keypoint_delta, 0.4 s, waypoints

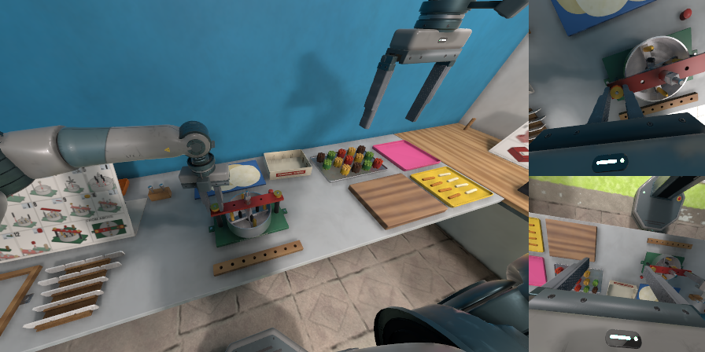R 302 179 407, 0 100 0, -96 0 -28, 128. L -166 474 374, 0 100 0, 99 0 11, 29. Base. Camera 597, 0 67 75, 100 0 0

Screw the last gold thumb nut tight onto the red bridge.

R500500500500500500500500500 L501499501464501478534501519 B500500500
